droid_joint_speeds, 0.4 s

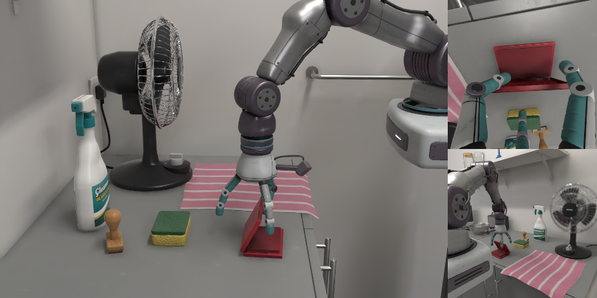R joints -30 59 83 39 -22, 434 219 60, -1 -1 -100, 62 79 -1, 94, tips 0 -27 123, 56 32 124, -61 35 122. Torso joints 749. Camera 438 1183 504, 6 -95 -31, -100 -6 0

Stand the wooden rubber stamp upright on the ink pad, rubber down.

[0.05, 0.01, -0.07, -0.08, -0.16, 0.39, 0.000, -0.006, 0.002, -0.036, -0.022, -0.002, 0.048, -0.028, 0.005, 0.000]
